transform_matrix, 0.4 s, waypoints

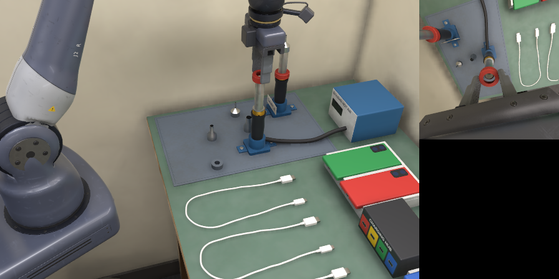R 561 -80 221, -1 1 -100, -39 -92 0, 37. Base. Camera -59 -662 760, 47 59 -66, 77 -64 -2
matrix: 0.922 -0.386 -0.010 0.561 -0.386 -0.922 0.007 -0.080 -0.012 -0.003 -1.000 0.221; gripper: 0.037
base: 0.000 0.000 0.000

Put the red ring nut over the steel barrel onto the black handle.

matrix: 0.922 -0.386 -0.010 0.561 -0.386 -0.922 0.007 -0.081 -0.011 -0.003 -1.000 0.211; gripper: 0.000
